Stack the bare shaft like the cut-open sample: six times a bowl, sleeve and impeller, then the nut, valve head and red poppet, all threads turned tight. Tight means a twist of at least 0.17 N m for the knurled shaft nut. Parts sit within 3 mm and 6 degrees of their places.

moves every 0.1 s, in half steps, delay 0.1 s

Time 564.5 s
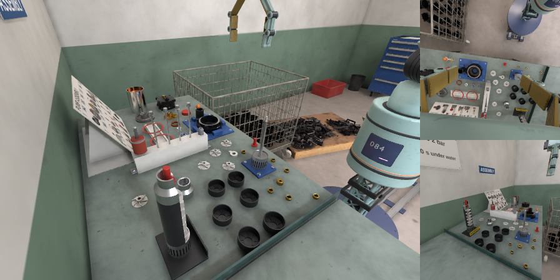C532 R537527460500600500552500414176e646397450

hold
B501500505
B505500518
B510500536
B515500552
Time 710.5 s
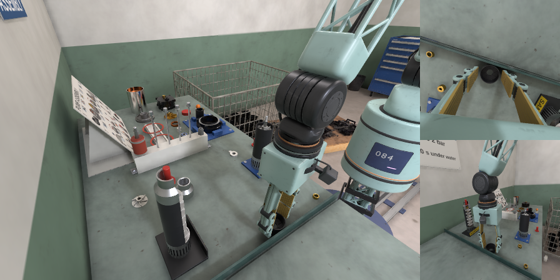C532 R544616334500600500425500434073e602436371

hold
R500500500500500500480
hold
hold
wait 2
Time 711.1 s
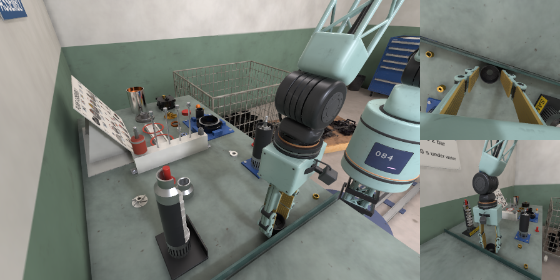C532 R544616334500600500425500434068e602436371

hold
R500496500
R500478500500500500494
R500456504500498500500
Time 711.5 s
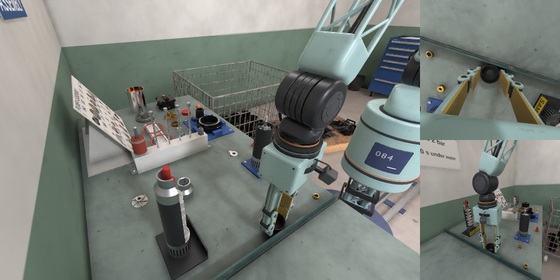C532 R544616334500600500425500434057e602436371

R501436519500486500500
R501426532500474500500
R502424544501468498500
R502426553501466498500
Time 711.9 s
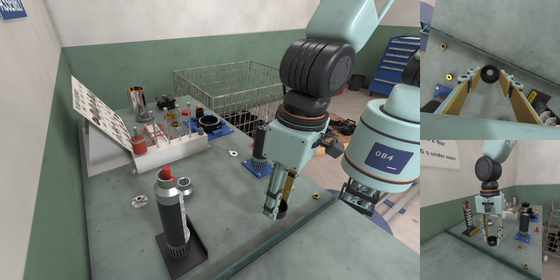C532 R544602338499600499434499425057e608427376

R502430557501466498500
R501430559503466499500
R500434561504466497500
R502436562504466497500
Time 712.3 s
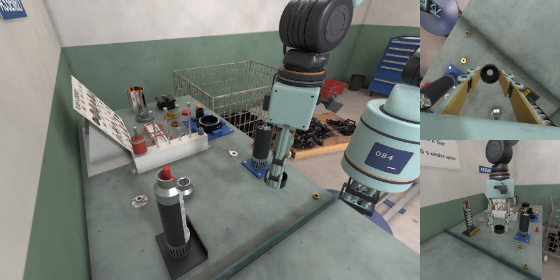C532 R545586350499600499455498411057e616417388

R502438564503466499500
R501438566503464499500
R502442569503464499500
R501444571504466497500
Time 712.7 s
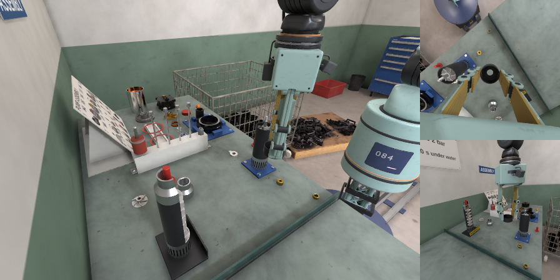C532 R545573364499600499480498402057e623408399

R503444572503466499500
R500448572503466499500
R503452576503466499500
R500458577504466500500
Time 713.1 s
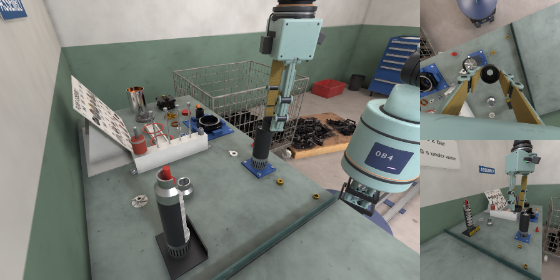C532 R546561379499600498506498400057e631402409

R502472573504470500500
R502490564503474499500
R499512545503484499500
R499522524
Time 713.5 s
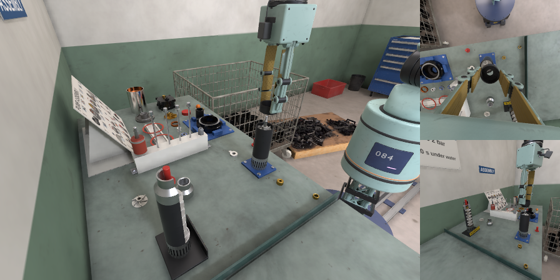C532 R546557394499600498527498404057e636398418

R501518507
hold
R500500500
hold
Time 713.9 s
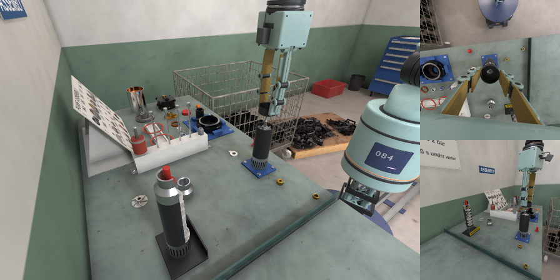C532 R547559396500600500528500404057e634399418

hold
hold
R500514500
R500528500
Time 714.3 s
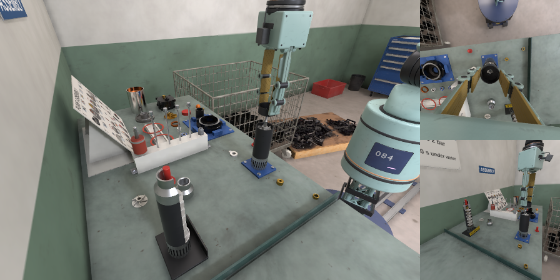C532 R546560396500600500528500404057e634399418

R500542500
R502544501
R500538500
R500526500
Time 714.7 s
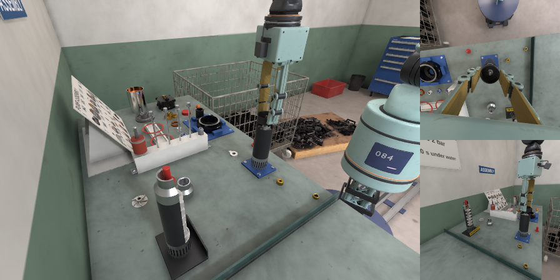C532 R546568396500600500528500404057e629401417

R500518500
R500512500
R500506500
hold
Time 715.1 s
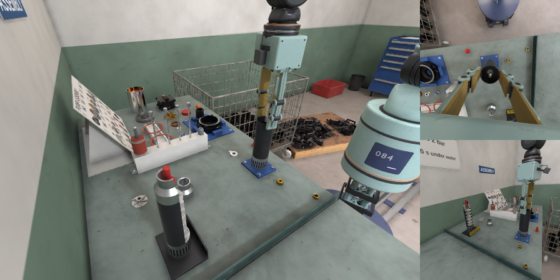C532 R546572396500600500528500404057e627403416

hold
R500502500501500498510
hold
R500502500500500500500
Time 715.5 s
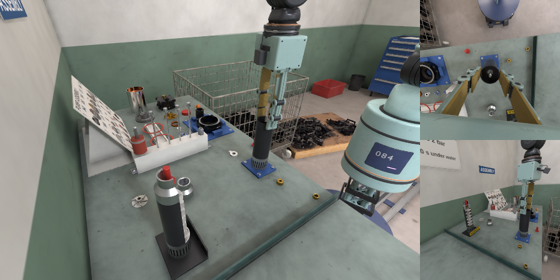C532 R546572396500600500528500404057e627403416

hold
hold
hold
R500488500
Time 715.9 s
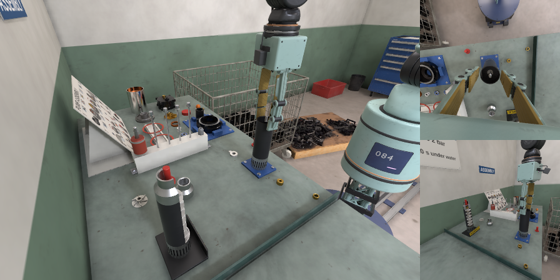C532 R546572396500600500528500404067e626403416

R500466500
R504446497500506500463
R505438494500516500500
R516450483501524498500
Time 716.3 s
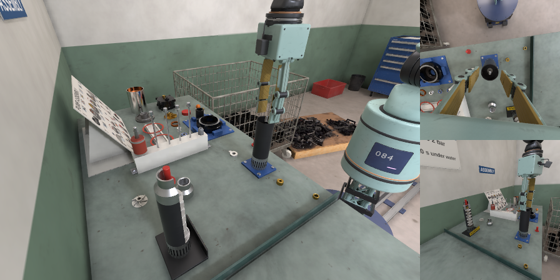C532 R547564396499600500525500403067e631401417

R532472469501526498500
R546500454500528500500
R554520445500532500500
R557534444499534497500
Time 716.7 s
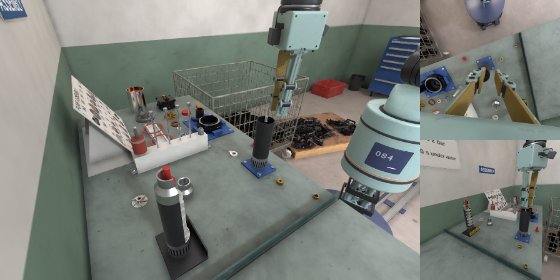C532 R554560388499600500504500400030e638397416

R556544446499536497500
R554548449498536499500
R553552451498536499500
R549556454496536498500
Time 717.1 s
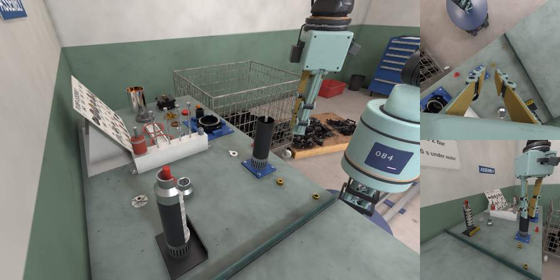C532 R566569377499600501478501403030e640398409

R546560454496536498500
R546562456496534498500
R542564459498534499500
R538568461498536499500
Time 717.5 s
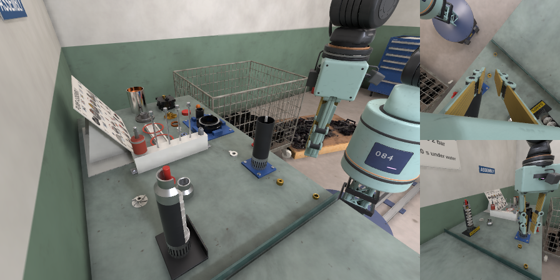C532 R576582367500600501453501412030e637401400

R535574464496536500500
R531576471496536500500
R525576477498534499500
R517570484498526499500
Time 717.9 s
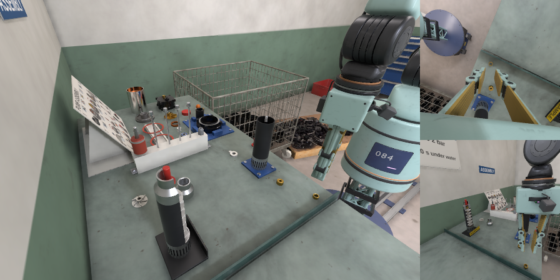C532 R582596361499600501433500425030e630407389

R507554490
R504530497497504501500
R500512500
R502502501
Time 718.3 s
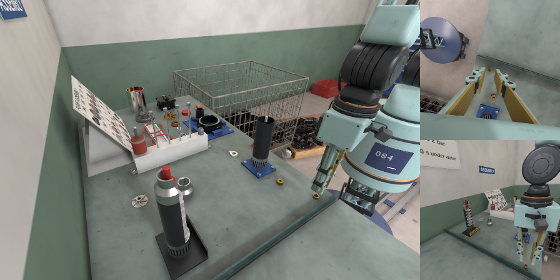C532 R585608358500600501425500434030e623414382

hold
hold
R499516502
R499532502
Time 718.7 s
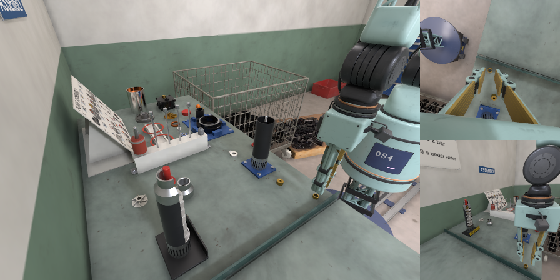C532 R585608358499600500425500434030e623414382

R500542500
R501538498
R500528500
R500518500
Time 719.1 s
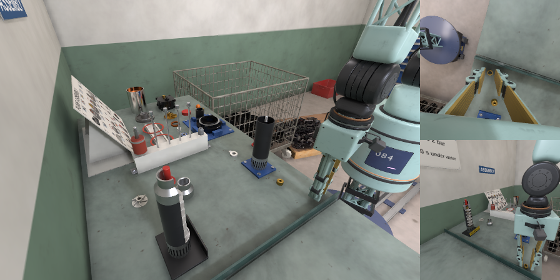C532 R585617358500600500425500434030e617419379

R500506500
hold
hold
R500500500500500500481
hold
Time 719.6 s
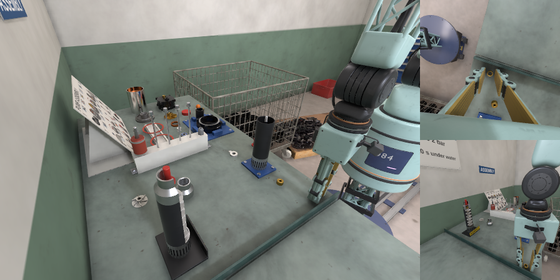C532 R585618358500600500425500434030e615421378

hold
hold
R500498500
R500480500
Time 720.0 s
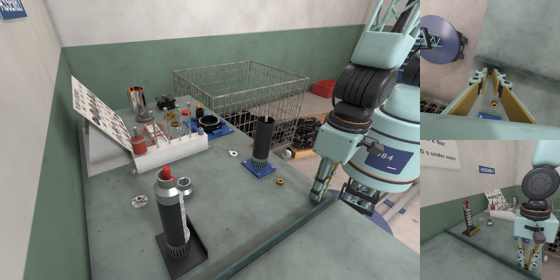C532 R585618358500600500425500434017e615421378

R499458502500498500494
R495436504500486500500
R492424507501476498500
R486420513501470498500
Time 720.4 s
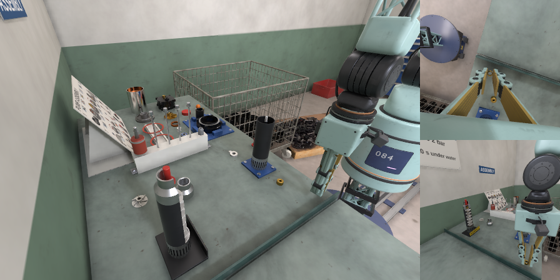C532 R584610359499600500428499431017e621416382

R482422518501466498500
R476426524501466498500
R472426528501466498500
R467430532500466500500
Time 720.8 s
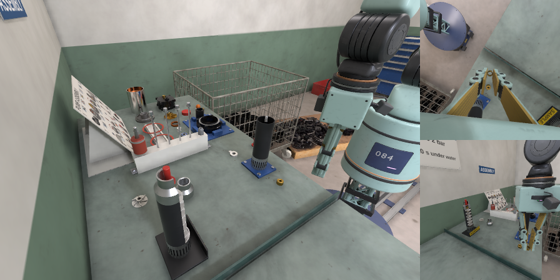C532 R581593362500600500446500416017e631406392

R464434535502466501500
R460438538502466501500
R458442541503466499500
R454444544502466501500
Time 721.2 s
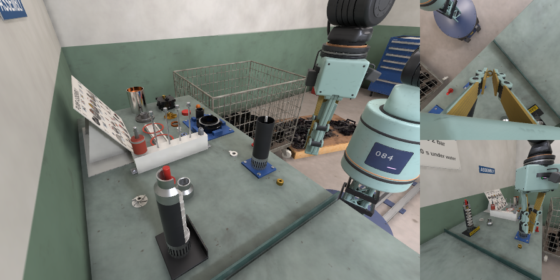C532 R573579370500600499469499405017e637400402

R452448545502466501500
R450452548504466502500
R447456549504466502500
R449462550502466501500
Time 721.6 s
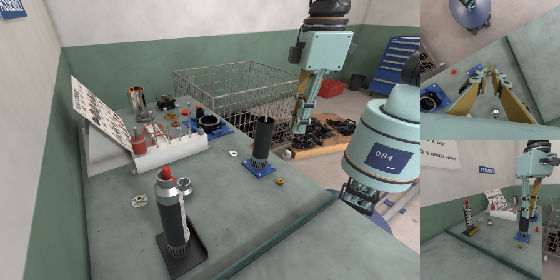C532 R563567379500600499494499400017e640397410

R445468553502466501500
R445478553502468501500
R449488550504470502500
R460504538504482502500
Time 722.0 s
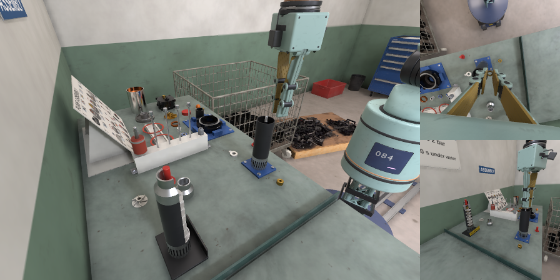C532 R554560389500600499517499401017e637398416

R475516523
R491518509
R499508502
hold
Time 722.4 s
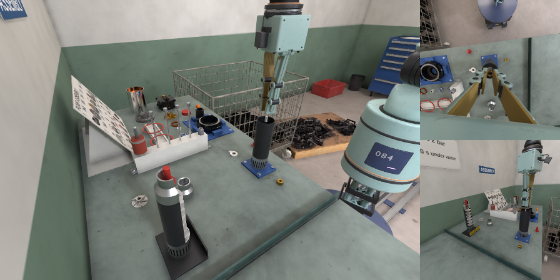C532 R546562396501600500528500404017e632400418

hold
R500508500
R500516500
R500522500500498500500
